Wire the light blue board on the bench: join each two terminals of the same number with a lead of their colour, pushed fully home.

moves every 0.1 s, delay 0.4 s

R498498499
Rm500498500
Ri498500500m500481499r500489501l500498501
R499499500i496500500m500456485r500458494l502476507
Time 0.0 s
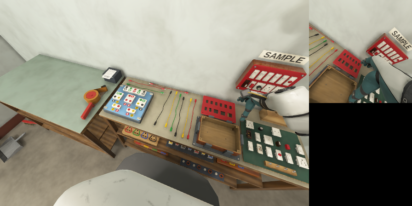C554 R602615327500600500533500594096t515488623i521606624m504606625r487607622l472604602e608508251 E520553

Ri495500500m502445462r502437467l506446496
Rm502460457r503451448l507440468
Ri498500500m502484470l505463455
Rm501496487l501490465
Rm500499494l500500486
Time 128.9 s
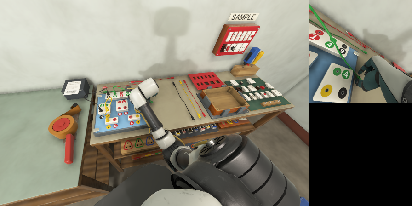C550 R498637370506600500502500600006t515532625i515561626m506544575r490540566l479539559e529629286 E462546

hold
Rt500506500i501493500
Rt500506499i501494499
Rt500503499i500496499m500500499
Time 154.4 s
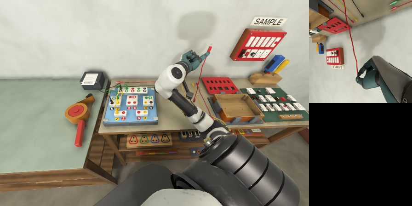C550 R557564372579455542493562578000t515538624i517554625m506544566r490541558l478540553e569611302 E462546

R464535515487475501500
R463534515486475502500
R463533516485475504500
R465530517484476505500
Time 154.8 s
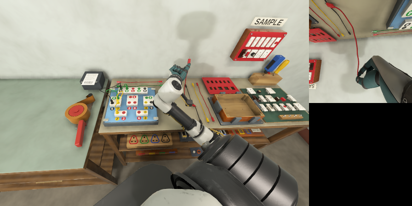C550 R543582379558466574470576558000t515538624i516554625m506544566r490541558l478540553e570618291 E462546

R467528517483478507500
R469525515481481510500
R472522514479484512500
R474518514477487513500
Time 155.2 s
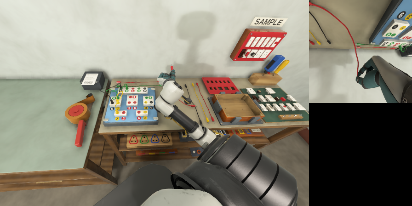C550 R527597386529484594451583529000t515538624i517554625m506544566r490541558l478540553e573618288 E462546

R477516513476490514500
R479515512476492515500
R481513511475495515500
R483511511475496514500
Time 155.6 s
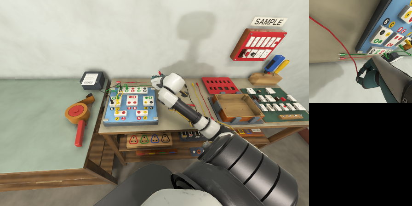C550 R513609393504513599437577492000t515539624i517554625m506544566r490541558l478540553e577611296 E462546

R484511510475497513500
R486513510475498513500
R487515509474500512500t501506498
R489518508474500511500
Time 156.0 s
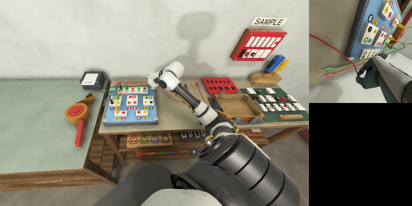C550 R504617397488545588425555462000t515539624i517554625m506544566r490541558l478540553e573606306 E462546

R491523506475500510500t500504499i500496499m500500501r499500501
R494525504478501508500l501500501
R497523502486501505500m500500502
R498518500r500500501
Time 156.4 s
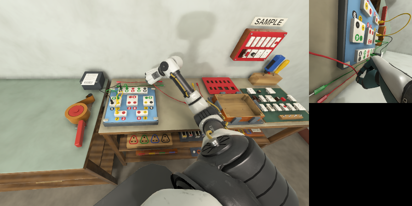C550 R498625401477571566419523446000t515538624i517554625m506544566r490541558l478540553e562604315 E462546

R499510499
hold
hold
R500498499500500500500
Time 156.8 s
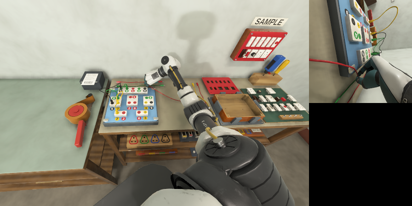C550 R496636402469583546417500444000t514538624i516554626m506544567r490541559l479540554e551601320 E462546

hold
hold
hold
Rt501505499l500500501
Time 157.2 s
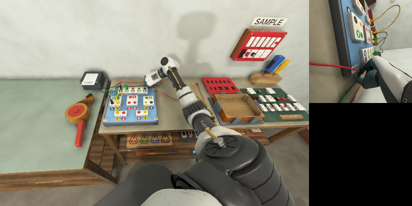C550 R495637403469583546417500444000t514538625i516554626m506544568r490541560l479540554e550602321 E462546

Rt501503499i500498499m500500501r500500501
Rt501499500i500503500m500499503r500499503l501499502
Rt500495500i499506500m500499504r500498504l501498503
Rt500495500i499507500m500499504
Rt500496500i499507500m500500502r500500502l500500502
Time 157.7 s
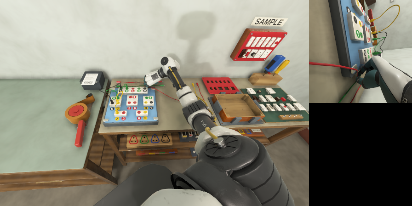C550 R495637403469583545417500444000t514538625i516554626m506544568r490541560l479540554e550601321 E462546

Ri499506500m500500502r500500502
Ri499506501l500500501
Rr500500501l500500501
R498495498501500499500i499505501
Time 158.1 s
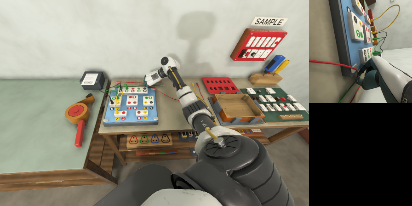C550 R495637403469583545417500444001t515534625i516557625m506543572r490540564l479538557e550601321 E462546

R496489500
R494480504
R494474507i500498500
R496480506
R498491502i500497500
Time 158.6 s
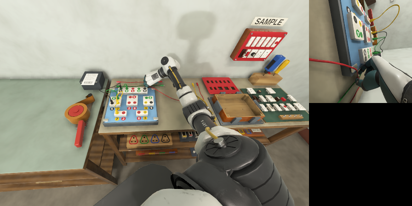C550 R495637403469584545417500444005t515532625i515562625m506543574r490540566l478539559e549601321 E462546

R499496499
hold
hold
hold
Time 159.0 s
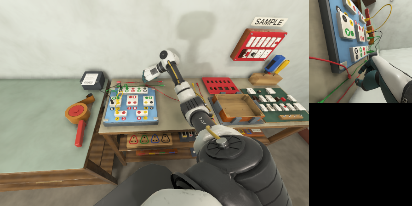C550 R493629406469583546417501444006t515532625i515563626m506543574r490540566l478539559e546598324 E462546

hold
R503505499497499506500
R506512499494499512500
R508515500493500516500
R507514499494500515500
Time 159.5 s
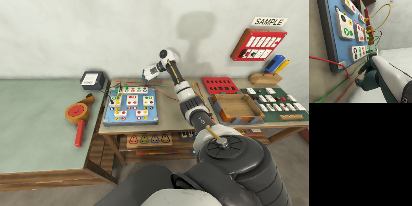C550 R493629406469583546417501444005t515532625i515561626m506543574r490540566l478539559e546598324 E462546

R504511496496500509500
R501508494
R501505494
R500502496501500500500
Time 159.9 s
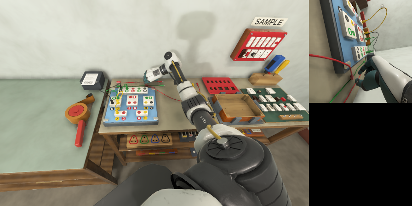C550 R495633406457581540419485444005t515532625i515561626m506543574r490540566l478539559e548596325 E462546

hold
R500499498
hold
Rt500506500i501493500
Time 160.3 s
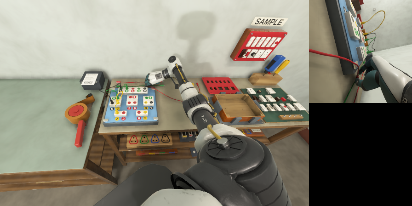C550 R495638404451579537420476444005t515532625i515561626m506543574r490540566l478539559e549596325 E462546

hold
Rt500506500i501493500
Rt501503499i501495499
Rt501504498i501494497m500500498r500501498l501501498
Rm500500497r500500497
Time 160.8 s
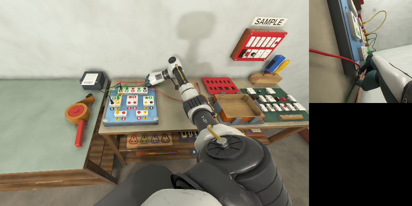C550 R495638404451579537420477444003t515533625i515560626m506543574r490540566l478539559e549596324 E462546

Rt501507498i501493498m500500497r500500497l501500497
R500497498t500507499m500500497r500500497l500500498
R500495498r500501498
R500493498
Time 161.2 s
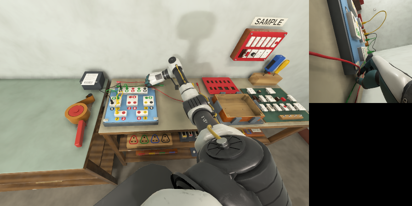C550 R496638404451579537420477444000t515537625i516554626m506543574r490540565l479539559e549596324 E462546

R500489498
R500484498
R500484498
hold
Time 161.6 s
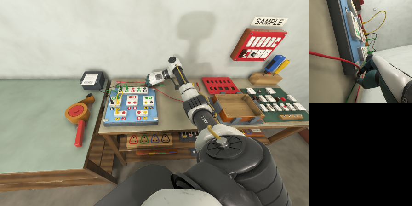C550 R496638404451579537420477444000t515537625i516554626m506543570r490540562l479539556e549596324 E462546

hold
Rm500501499r500500499l500501499
hold
R498493496499500501500
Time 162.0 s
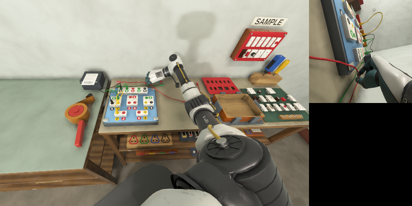C550 R496633404451579538420477444000t515537625i516554626m506543569r490541561l479540556e551596324 E462546

R497486490497501502500
R495479484493503502500
R493474479487505504500
R490472475482507504500t501507498i501493498m500500499r500501499
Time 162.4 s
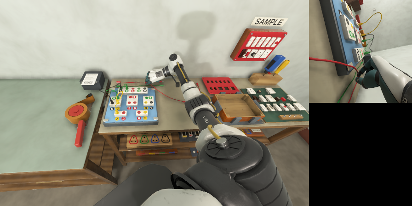C550 R495633404451579537420477444000t515537625i516554626m506544568r490541561l478540555e551596324 E462546

R488474471479508502500t501508498i501492498
R486477468478508498500i501491497m500500499l501500499
R485481467479507494500t501509497m500500498r500500499
R484484466480507491500t501510497i502491497l500500499
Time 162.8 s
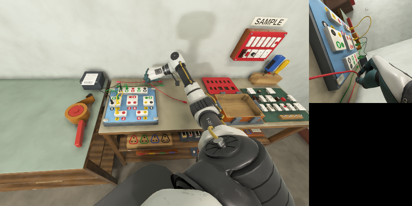C550 R493625397449581529419466453000t515537625i516554626m506544568r490541561l478540555e557597322 E462546

R483487464480507489500r500500499
R482489462479507488500l500500499
R481490461479507487500
R480490460479508486500
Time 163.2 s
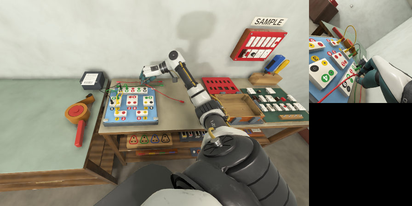C550 R487617384456589509413459474000t515537625i516554626m507544566r490542559l479540554e563598319 E462546

R479488460480509486500
R477487460480509486500
R475488461481509487500
R475497465483509489500
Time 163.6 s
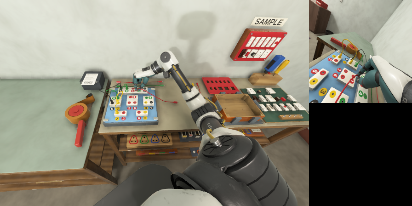C550 R481613368472595485404471494000t515538625i517554626m507544566r490542559l478540553e559602318 E462546

R478509471486507491500
R483517477491504494500
R488517483496502497500
R492511489
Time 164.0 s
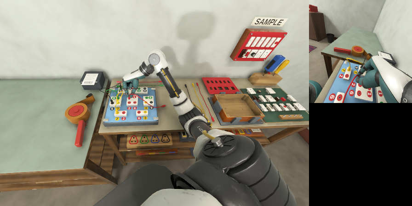C550 R472609351487591462401491512000t515538625i517554626m507544566r490542559l478540553e546608316 E462546

R497504494
hold
R500498499
hold
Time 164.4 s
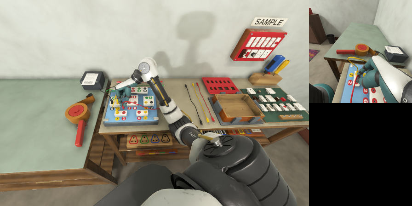C550 R466616342491587452402500518000t515538625i517554626m507544566r490542559l478540553e536615309 E462546

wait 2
R499501499497500497500
R498504499494500495500
R498506499495500496500
R499506499498500498500
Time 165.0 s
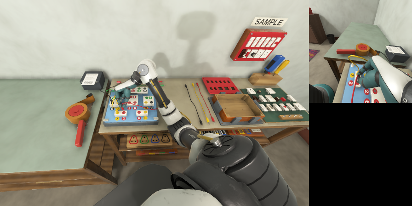C550 R465616341491587452402500518000t515538625i517554626m507544566r490542559l478540553e535617308 E462546

R501505498
R501504498
R500502499
hold
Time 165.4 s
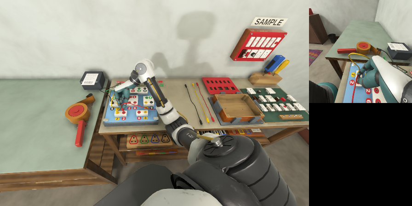C550 R465618341495585447402506518000t515538625i517554626m507544566r490542559l478540553e532616308 E462546

hold
hold
R500503498
R500506498t501510497i501490497m500500499r499501499l500501499
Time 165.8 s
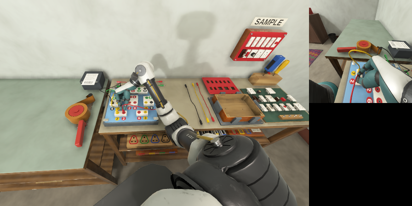C550 R465620341496584447402506518000t515538625i517554626m507544566r490542559l478540553e532617307 E462546

R500507500
R500506501
R500506501
R500508500
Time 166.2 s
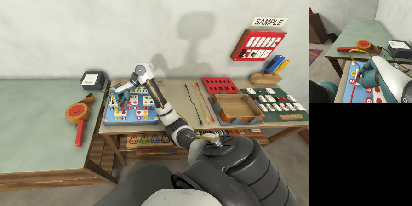C550 R465621341496585447402506518000t515538625i517554626m507544566r490542559l478540553e532617307 E462546

R501509500
R501510500
R502512500
R502513500
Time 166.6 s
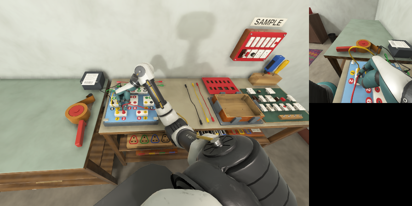C550 R465622342495585447402506518000t515537625i517552626m507544565r490542558l478541552e531617307 E462546

R502513500
hold
hold
hold
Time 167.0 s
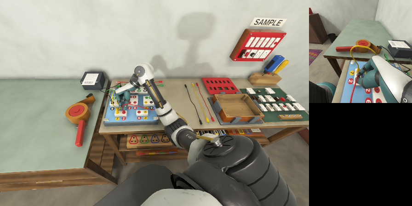C550 R464623343495585447402505518000t517536625i518551626m507544565r490542558l478541552e531617308 E462546

R501506500
R501502499
R500500499
R500498499
R500497499
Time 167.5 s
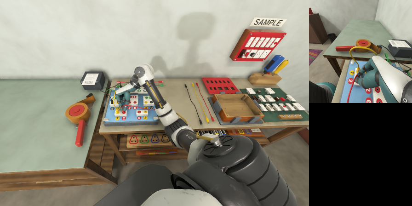C550 R464624343495585447402505518000t518535626i518551626m507544565r490542558l478541552e531617308 E462546

R499497499
Rt499509497i500496498m500500502r500499501l501499501
Rt499502498i499504499m500500506r500499504l501499504
Rt499497499i498509500m500499508r501497505l501498506
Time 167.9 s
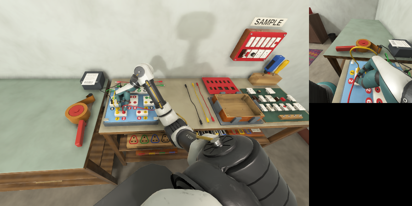C550 R464623342495584446402506518000t517535625i517552626m507544565r490542558l478541552e531617307 E462546

Ri499510499m500500507r500499506
Rt499497500i499508500m500500502r500500505l500499504
R500498499t500499500i500503500m500500501r500500502l500500502
Rr500500501
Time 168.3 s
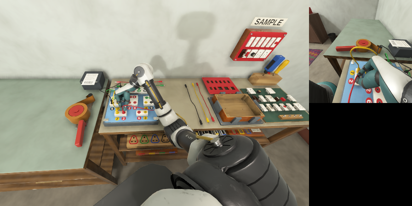C550 R464623342496584447402506518000t516535625i517552626m507544567r490541559l479541554e531617307 E462546

R500496499
R500488499
R502478500501501500500
R506467501503503500500
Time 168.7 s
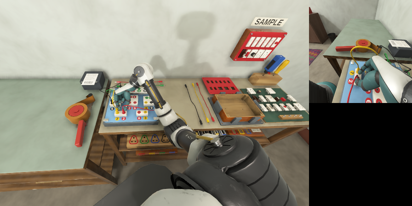C550 R464623342496584447402506518006t515532625i516562625m507544573r490540566l479539559e531617307 E462546

R512461503504505500500
R523456506506507497500
R534458509507509494500
R546469513508510490500
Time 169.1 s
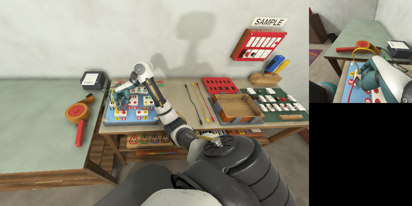C550 R465619343495585447402506519005t515532625i516562625m507543574r490540566l479539560e531616308 E462546

R554482517508510487500
R558491518508511484500
R556496518509511482500
R550504517512512482500
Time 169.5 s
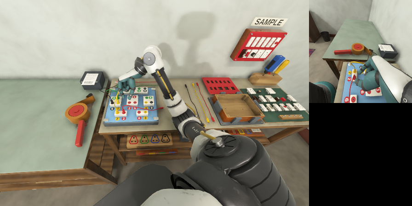C550 R474602346494589455405508529005t515532625i516562625m507543574r490540566l479539560e542609316 E462546

R540511517516513483500
R528517515518513485500
R518520512519513488500
R511521507520512491500
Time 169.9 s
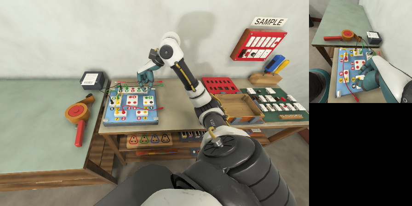C550 R497598354508594467414523545005t515532625i516562625m507543574r490540566l479539560e564596320 E462546

R509519502520512493500
R509516497518512494500
R509514493517512494500
R509514491516513495500
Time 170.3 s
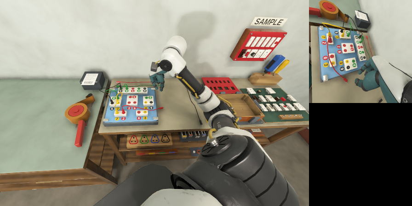C550 R511605362523596487430526567005t515532625i516562625m507543574r490540566l479539560e571598315 E462546

R509516491515515497500
R510522495515515498500
R509528498514514498500
R508527500509509498500
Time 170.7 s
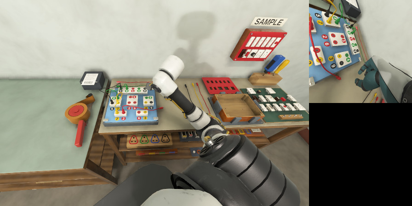C550 R516612363531595508445511583005t515532625i516562625m507543574r490540566l479539560e563614303 E462546

R506523500504505499500
R503512500
hold
R499499499
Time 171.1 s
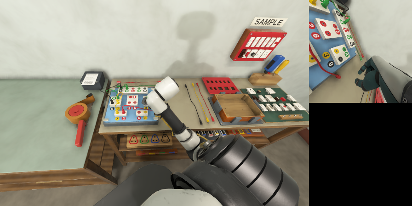C550 R520619362536591519462496592005t515532625i516562625m507543574r490540566l479539560e554627285 E462546

hold
hold
hold
hold
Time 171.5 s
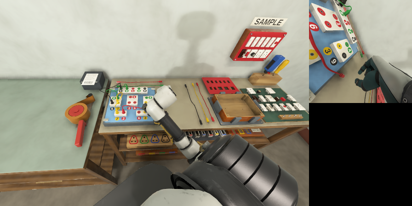C550 R523627362539590522468491594005t515532625i516562625m507543574r490540566l479539560e556628279 E462546

hold
hold
R498498500
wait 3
R499499494503499501500
R498499488507498503500
R499499487513496507500
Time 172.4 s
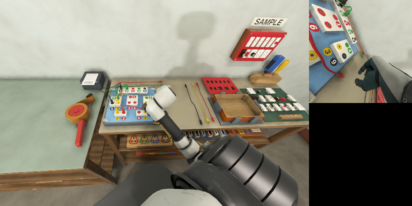C550 R522627363538590522468491594005t515532625i516562625m507543574r490540566l479539560e555629279 E462546

R500499489517495509500
R501500489518494510500
R500501489517494509500
R498504487511496505500
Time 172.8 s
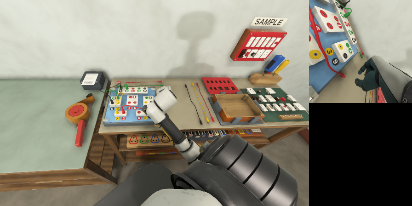C550 R522628361536589526467486593005t515532625i516562625m507543574r490540566l479539560e557629275 E462546

R496506487504498502500
R496504491
hold
hold
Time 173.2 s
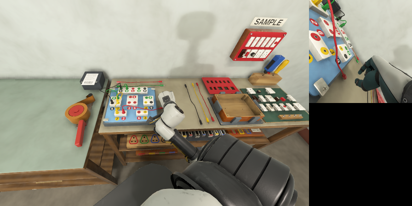C550 R522628358522584550463459584005t515532625i516562625m507543574r490540566l479539560e573625261 E462546

R499499500
hold
hold
hold
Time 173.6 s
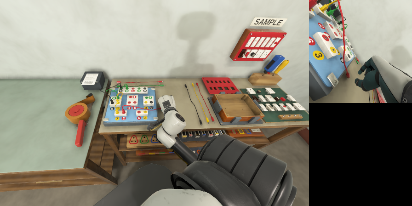C550 R521630354519582553463456582005t515532625i516562625m507543574r490540566l479539560e573625254 E462546

R494504500
R490510501
R488513501
R488511501
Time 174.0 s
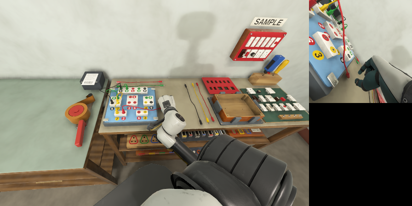C550 R521630354519582553463456582005t515532625i516562625m507543574r490540566l479539560e573625254 E462546

R489510501
R491508501
R494505501
R496503500
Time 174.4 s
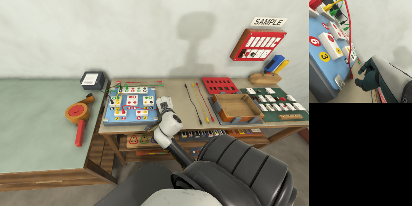C550 R518633355520582553463456582005t515532625i516562625m507543574r490540566l479539560e566628251 E462546

hold
hold
hold
Rt500506500i500496500
